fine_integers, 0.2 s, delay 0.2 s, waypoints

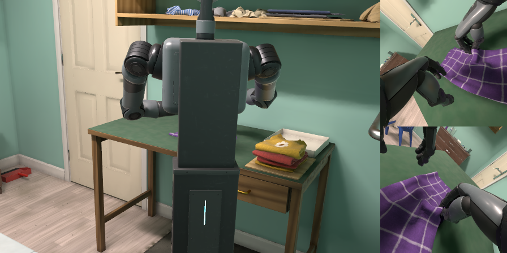R 675 -99 40, 3 5 -100, 40 92 6, 0, tips 16 46 121, 24 56 124, 6 55 124, -13 51 121. L 546 -5 84, 3 2 -100, -92 -39 -4, 57, tips 17 -10 124, 27 -83 125, 6 -84 125, -16 -84 121. Base. Camera -1264 133 637, 95 -7 -29, -6 -100 3
67497,-9876,4028,6321,30548,883,0,1585,4615,12053,2435,5649,12428,560,5510,12385,-1292,5101,12133,54584,-473,8434,-25890,17244,-282,5742,1710,-976,12353,2686,-8325,12496,560,-8412,12510,-1591,-8401,12114,0,0,0

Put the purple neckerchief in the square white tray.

67546,-10066,3999,5815,30668,886,0,2029,6652,11027,2338,3980,11712,560,4726,11990,-1300,5092,12134,55963,-2558,6434,-26800,15737,-301,5941,1716,-851,12350,2727,-8397,12495,560,-8492,12511,-1634,-8473,12113,-5,0,-10
